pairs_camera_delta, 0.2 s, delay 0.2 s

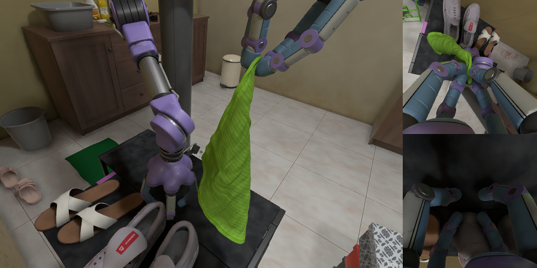R -96 206 629, -11 84 53, 16 54 -83, 49, tips 0 -35 179, 34 0 179, 0 34 179, -35 0 179. L 78 -108 297, -51 75 41, -71 -10 -70, 0, tips 0 6 180, 15 -5 179, 4 -13 181, -10 -3 181. Camera 572, 5 -80 -60

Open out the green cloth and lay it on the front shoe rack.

R: grip=+1 thumb thumb_x=+0 thumb_y=+0 thumb_z=+0 index index_x=+0 index_y=+0 index_z=+0 middle middle_x=+0 middle_y=+0 middle_z=+0 ring ring_x=+0 ring_y=+0 ring_z=+0 | L: position x=+0 y=+0 z=+0 thumb thumb_x=+0 thumb_y=-28 thumb_z=-19 index index_x=-37 index_y=+5 index_z=-27 middle middle_x=-4 middle_y=+41 middle_z=-31 ring ring_x=+41 ring_y=+3 ring_z=-33
